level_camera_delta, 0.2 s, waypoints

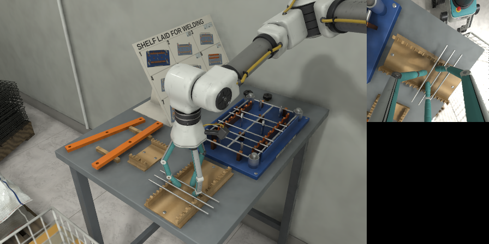R -2 613 641, 0 100 -1, -63 0 -78, 32, tips 0 -9 199, 26 15 200, -25 15 200. Base. Camera 640, -2 55 84, 100 3 0

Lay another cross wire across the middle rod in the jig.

R501500500501500500494t500505498i498499500m502499500 B500500500
